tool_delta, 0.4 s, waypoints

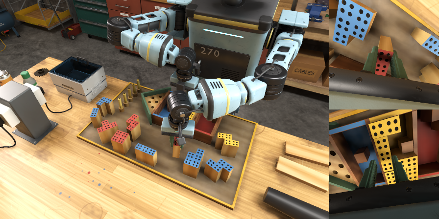R 75 671 740, 0 100 -1, 88 -1 -47, 32. L 37 685 498, -1 100 1, -99 -1 17, 26. Base. Camera 800, -1 71 71, 100 2 0

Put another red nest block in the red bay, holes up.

R450426497500500528537 L491492435501500503489 B500500500
